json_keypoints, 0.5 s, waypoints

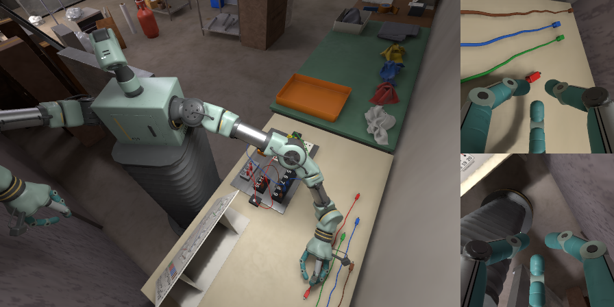R 437 -119 400, 0 0 -100, 0 -100 0, 23, tips 0 -19 146, 17 9 147, -17 10 147. L 474 662 44, 83 -22 -51, 50 -12 86, 21, tips 0 19 147, 16 -9 146, -16 -9 146. Base. Camera 577 469 947, -57 -16 -80, -14 99 -10
{"right": {"points": [436.5, -119.7, 520.4, 436.7, -98.2, 400.4, 436.5, -140.8, 400.3], "thumb": [0.0, -18.9, 146.3], "index": [16.9, 9.4, 146.6], "middle": [-16.9, 10.0, 146.8]}, "left": {"points": [373.8, 688.9, 105.6, 483.8, 659.9, 62.2, 463.3, 664.9, 26.6], "thumb": [0.0, 19.0, 146.7], "index": [16.0, -9.2, 146.5], "middle": [-16.0, -9.4, 146.3]}, "base": [0.0, 0.0, 0.000]}

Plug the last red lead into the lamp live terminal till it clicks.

{"right": {"points": [436.5, -119.7, 520.4, 436.7, -98.1, 400.4, 436.5, -140.8, 400.4], "thumb": [0.0, -19.0, 146.3], "index": [17.0, 9.4, 146.5], "middle": [-16.6, 9.8, 146.7]}, "left": {"points": [411.6, 678.5, 82.9, 522.3, 650.7, 40.5, 502.2, 655.7, 4.7], "thumb": [0.0, 19.1, 146.8], "index": [16.3, -9.3, 146.6], "middle": [-16.0, -9.2, 146.3]}, "base": [0.1, -0.1, -0.001]}
